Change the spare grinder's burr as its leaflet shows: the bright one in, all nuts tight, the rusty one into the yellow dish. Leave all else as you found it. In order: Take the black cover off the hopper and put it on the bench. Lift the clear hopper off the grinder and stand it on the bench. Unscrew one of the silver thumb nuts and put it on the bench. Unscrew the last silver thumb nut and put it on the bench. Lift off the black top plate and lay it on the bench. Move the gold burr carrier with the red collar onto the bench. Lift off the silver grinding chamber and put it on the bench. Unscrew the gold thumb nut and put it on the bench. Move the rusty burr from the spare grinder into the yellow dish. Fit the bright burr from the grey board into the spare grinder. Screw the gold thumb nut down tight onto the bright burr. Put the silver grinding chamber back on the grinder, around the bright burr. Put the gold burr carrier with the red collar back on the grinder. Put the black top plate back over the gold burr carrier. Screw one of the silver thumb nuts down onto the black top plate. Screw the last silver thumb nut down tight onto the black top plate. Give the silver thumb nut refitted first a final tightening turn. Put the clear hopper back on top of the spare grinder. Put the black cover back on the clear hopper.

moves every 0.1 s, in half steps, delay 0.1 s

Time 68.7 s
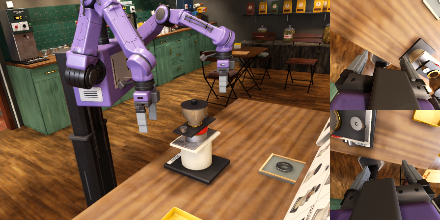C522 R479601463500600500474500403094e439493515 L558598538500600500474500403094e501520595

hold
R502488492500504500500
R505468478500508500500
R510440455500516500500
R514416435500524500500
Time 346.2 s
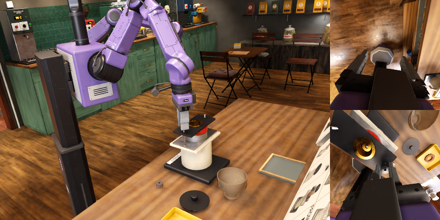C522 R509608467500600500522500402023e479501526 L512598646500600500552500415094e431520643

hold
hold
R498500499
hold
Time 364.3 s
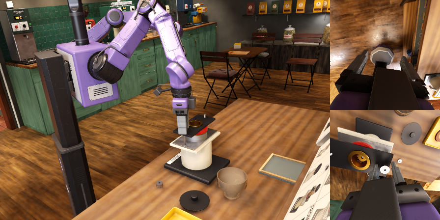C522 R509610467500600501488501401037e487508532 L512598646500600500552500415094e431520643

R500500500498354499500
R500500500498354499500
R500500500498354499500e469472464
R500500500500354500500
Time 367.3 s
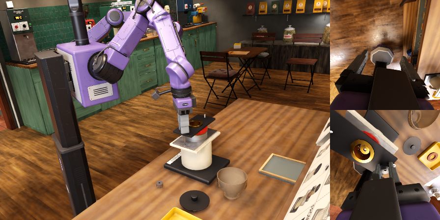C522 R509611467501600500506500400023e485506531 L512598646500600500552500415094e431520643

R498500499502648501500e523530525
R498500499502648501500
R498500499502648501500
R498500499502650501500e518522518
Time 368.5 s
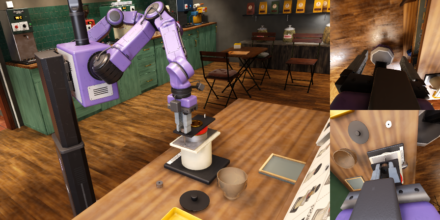C522 R509611467500600500432500574023e493516540 L512598646500600500552500415094e431520643

R498500499500648500500
R498500499500648500500e507514508
R498500499500640500500
R498500499500602500500
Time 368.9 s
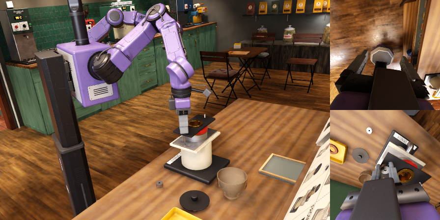C522 R509611467500600500508500600023e494518541 L512598646500600500552500415094e431520643

R498500499500550500514
R498500499500478500500e502502501
R498500499500418500500
R500498500500378500500e497496496
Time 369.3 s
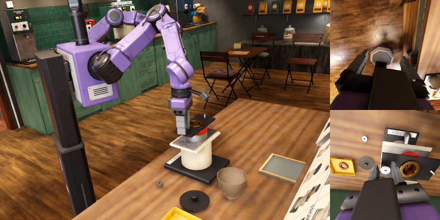C522 R509611467500600500530500595037e494519541 L512598646500600500552500415094e431520643

R502498501500360500500
R502498501500356500500e495492493
R500500500500354500500
R497500501500354500500e495490493
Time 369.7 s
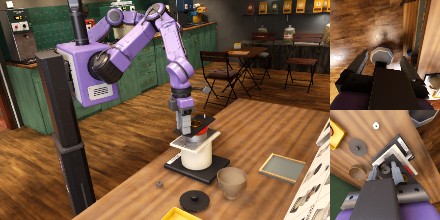C522 R509611467500600500457500590037e493518541 L512598646500600500552500415094e431520643

R500500500500354500500
R500500500500354500500e494488490
R500500500500352500500
R500500500500352500500e492486489
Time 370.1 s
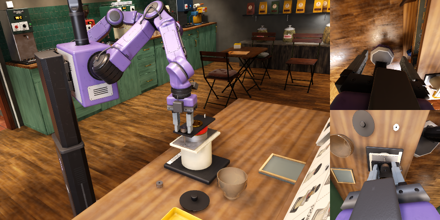C522 R509611467500600500405500531037e492516539 L512598646500600500552500415094e431520643

R500500500500354500500
R499500502500354500500e490484488
R499500502500354500500
R499500502500354500500e488482485
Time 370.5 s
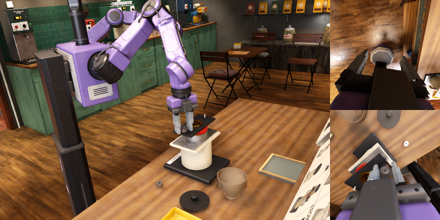C522 R509611467500600500412500452037e491513537 L512598646500600500552500415094e431520643

R498500499500354500500
R500498500500354500500e485480481
R500498500500352500500
R500500500500352500500e480478478
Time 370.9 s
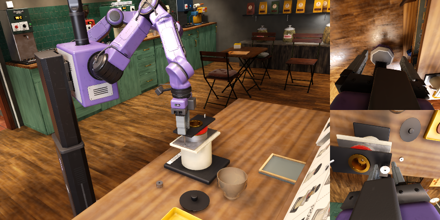C522 R509611467500600500475501403037e488510534 L512598646500600500552500415094e431520643

R500500500500354500500
R500500500498354499500
R500498500498354499500e475472471
R498500499498354499500
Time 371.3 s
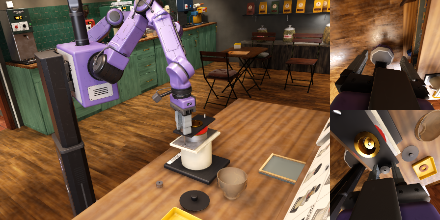C522 R509611467500600500553500415037e485506530 L512598646500600500552500415094e431520643

R497500501500354500500e473474465
R500500500500354500500
R500498500500354500500
R500498500500352500500e463476454
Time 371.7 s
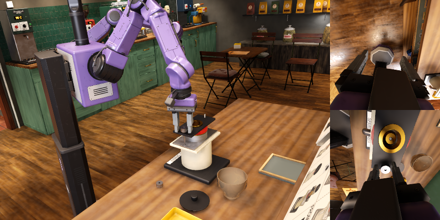C522 R509611467500600500598500481037e480501524 L512598646500600500552500415094e431520643

R500500500500360500500
R500500500498398499500
hold
hold
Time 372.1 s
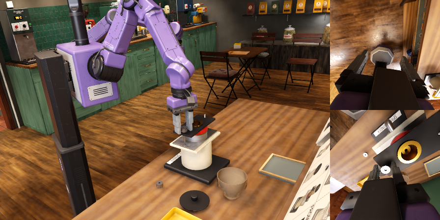C522 R509611467500600500587500549037e474497516 L512598646500600500552500415094e431520643

R500500500500494500463
hold
R500500500
hold
